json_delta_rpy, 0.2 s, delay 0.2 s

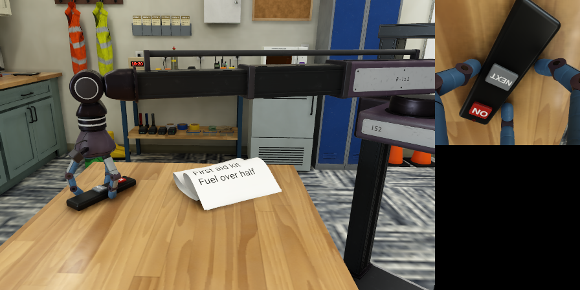R 871 -423 916, 0 0 -100, 22 -98 0, 74, tips 0 -44 147, 39 22 146, -39 22 147. Camera 1148 289 1260, -65 -69 -31, -73 68 1

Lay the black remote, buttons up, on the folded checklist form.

{"arm": {"grip": 0.45, "thumb": {"thumb_x": 0.0, "thumb_y": -2.1, "thumb_z": -0.3}, "index": {"index_x": 1.7, "index_y": 1.7, "index_z": 0.1}, "middle": {"middle_x": 1.9, "middle_y": -1.5, "middle_z": 0.0}}}
